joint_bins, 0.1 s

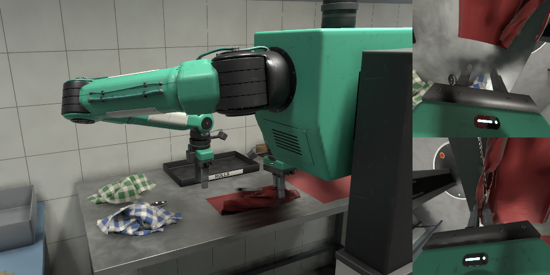R joints 72 30 -111 128 66 -76 17, 314 -79 69, -12 0 -99, 99 -8 -12, 9. L joints 82 41 -107 121 71 -73 -11, 448 144 114, 2 -1 -100, -100 8 -2, 46. Torso joints 781. Base. Camera -508 642 567, 85 -46 -27, -48 -87 -3

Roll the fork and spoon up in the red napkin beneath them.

125 124 123 131 111 121 139 17 128 128 128 128 128 128 128 107 128 128 128 128
